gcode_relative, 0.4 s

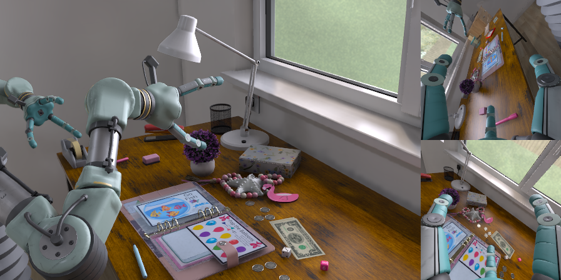R 466 -464 312, 95 -5 -31, -9 -99 -12, 142, tips 0 -82 147, 71 41 147, -71 41 147. L 465 48 178, -13 -95 -27, -89 23 -39, 142, tips 0 82 147, 71 -41 147, -71 -41 147. Camera -302 -1094 630, 74 57 -37, 60 -80 -5

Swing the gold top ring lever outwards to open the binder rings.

T1 G91 G1 X41.5 Y-3.8 Z-44.6 A4.0 B6.5 C-5.0 S142.1
